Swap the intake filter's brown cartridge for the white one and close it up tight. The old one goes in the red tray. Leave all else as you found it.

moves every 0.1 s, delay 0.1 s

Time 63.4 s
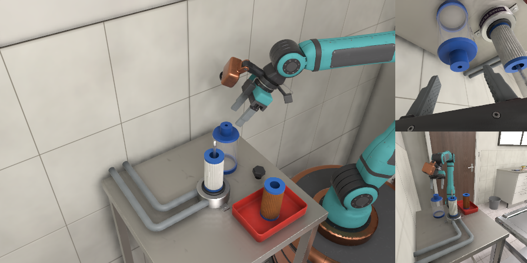C540 R523675479444583495509500400068

R501500501500501500500
hold
hold
hold
R496505500
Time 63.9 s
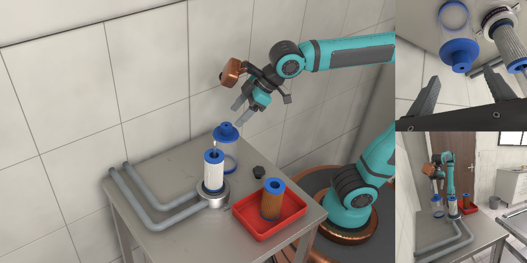C540 R523675479444583495508500400068

R491513499
R484524499
R481530498
R482528499
R487521499
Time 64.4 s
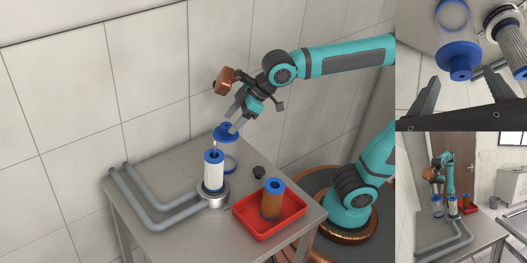C540 R517683478444583495508500400068

R493511500
hold
hold
hold
R501499500500500500460
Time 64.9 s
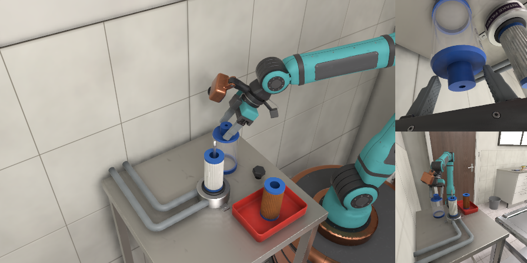C540 R514688478444583495508500400068

R501499500500500500460
R501499500500500500460
R501499501500500500464
R501498501
R501493501
R501485500
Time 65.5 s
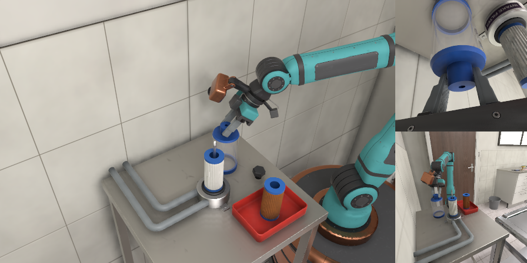C540 R514688478444583495508500400036

R501471500500499500500
R500457499
R500443498500497500500
R499432495500496501500
R498425491500494501500
